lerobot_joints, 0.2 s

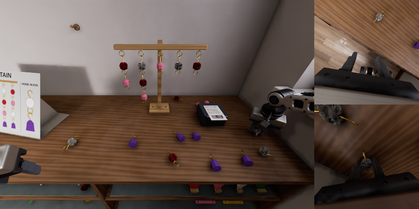R joints 104 89 -126 79 87 -62 46, 356 -618 797, 10 -14 -99, 80 60 0, 31. L joints 66 68 -60 136 71 -93 -116, 376 240 931, 34 0 -94, 0 -100 0, 56. Torso joints 357. Base. Head -19 35. Camera 123 -29 1247, 77 -27 -58, -33 -94 0
{"right_j1.pos": 104.3, "right_j2.pos": 89.0, "right_j3.pos": -125.8, "right_j4.pos": 79.1, "right_j5.pos": 86.9, "right_j6.pos": -61.9, "right_j7.pos": 45.6, "right_grip.pos": 28, "left_j1.pos": 66.3, "left_j2.pos": 67.5, "left_j3.pos": -60.1, "left_j4.pos": 136.1, "left_j5.pos": 71.2, "left_j6.pos": -93.1, "left_j7.pos": -116.3, "left_grip.pos": 51, "t1.pos": 357.2, "forward.pos": 0.0, "left.pos": 0.0, "turn_left.pos": 0.0, "pan.pos": -19.4, "tilt.pos": 35.3}

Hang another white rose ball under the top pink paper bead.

{"right_j1.pos": 106.1, "right_j2.pos": 91.0, "right_j3.pos": -123.1, "right_j4.pos": 81.5, "right_j5.pos": 85.1, "right_j6.pos": -65.9, "right_j7.pos": 43.9, "right_grip.pos": 25, "left_j1.pos": 66.3, "left_j2.pos": 67.6, "left_j3.pos": -60.1, "left_j4.pos": 136.1, "left_j5.pos": 71.2, "left_j6.pos": -93.1, "left_j7.pos": -116.3, "left_grip.pos": 51, "t1.pos": 357.3, "forward.pos": 0.0, "left.pos": 0.0, "turn_left.pos": 0.0, "pan.pos": -19.4, "tilt.pos": 35.3}
